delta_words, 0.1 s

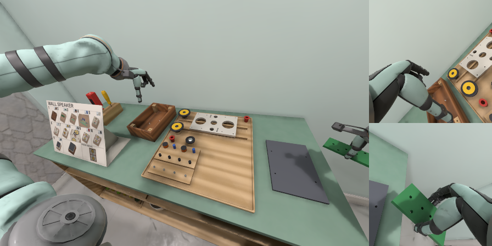R 500 413 268, 0 100 0, 82 0 57, 51, tips 13 8 105, 17 71 105, 3 72 105. L -174 208 461, 5 99 13, -37 14 -92, 61, tips 13 11 103, 13 -89 104, 5 -37 63. Base. Head 34 29. Camera 525, -8 64 77, 99 13 0

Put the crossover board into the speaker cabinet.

R right 1 tipaway 0 close 15t501521497i500486499m500493499 L right 1 open 1t500500500i501500500m501501500 B500503501
